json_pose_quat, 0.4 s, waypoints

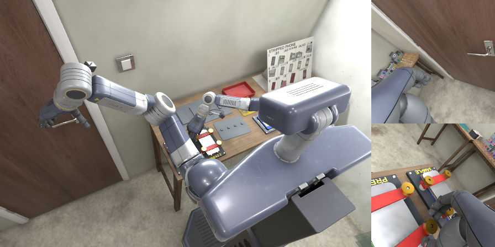R 460 11 912, 0 0 -100, -47 88 0, 38, tips 15 20 124, 24 73 125, 6 73 125, -10 41 66, -21 39 60. L 423 528 1367, 0 0 -100, -59 -80 0, 96, tips 15 12 123, 21 -106 124, 4 -106 125, -13 -107 122, -28 -104 102. Base. Camera -95 392 1919, 53 -29 -80, -44 -90 4
{"right": {"position": [0.460, 0.011, 0.912], "rotation": [0.002, 0.243, -0.970, -0.001], "gripper": 0.038, "thumb": [0.015, 0.020, 0.124], "index": [0.024, 0.073, 0.125], "middle": [0.006, 0.073, 0.125], "ring": [-0.010, 0.041, 0.066], "little": [-0.021, 0.039, 0.060]}, "left": {"position": [0.423, 0.528, 1.367], "rotation": [0.001, 0.950, -0.312, 0.000], "gripper": 0.096, "thumb": [0.015, 0.012, 0.123], "index": [0.021, -0.106, 0.124], "middle": [0.004, -0.106, 0.125], "ring": [-0.013, -0.107, 0.122], "little": [-0.028, -0.104, 0.102]}, "base": [0.000, 0.000, 0.000]}

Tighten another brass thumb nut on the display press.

{"right": {"position": [0.461, 0.012, 0.913], "rotation": [0.002, 0.242, -0.970, 0.000], "gripper": 0.023, "thumb": [0.015, 0.031, 0.124], "index": [0.024, 0.061, 0.125], "middle": [0.006, 0.061, 0.125], "ring": [-0.010, 0.040, 0.065]}}
